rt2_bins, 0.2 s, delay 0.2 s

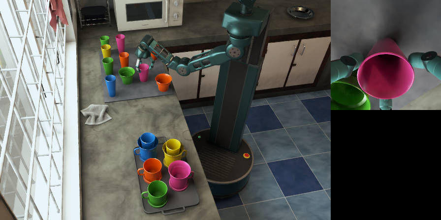R 111 -568 113, 0 0 -100, 55 83 0, 68, tips 0 -42 153, 36 21 152, -37 21 153. Base. Camera 1561 351 1375, -64 -33 -69, -47 88 1

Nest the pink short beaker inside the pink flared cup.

0 128 127 132 128 128 128 168 128 128 128 128 128 128 128 128 128 128 128 128
